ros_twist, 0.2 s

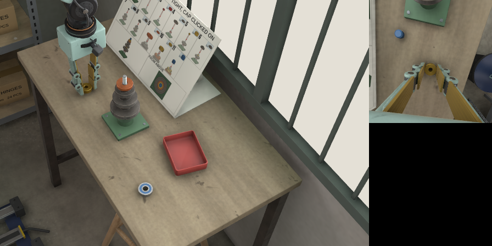R 790 -79 28, -1 -1 -100, -100 -7 1, 35. Camera 309 -1225 1379, 39 49 -78, 84 -54 7

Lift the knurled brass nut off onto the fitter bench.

twist: {linear: {x: -0.001, y: -0.002, z: -0.012}, angular: {x: 0.02, y: -0.01, z: -0.02}}
gripper: {position: 0.000}
